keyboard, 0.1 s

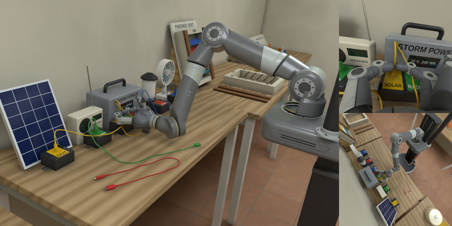R -172 558 1355, -86 5 51, 51 -8 86, 2, tips 0 -15 157, 30 123 158, 0 10 158, -30 123 159. Base. Camera 646, 3 37 93, 100 -9 0

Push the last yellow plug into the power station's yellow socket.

> x2 thumb 0 -1 1 index 0 3 -2 middle 0 2 1 ring 0 3 -3
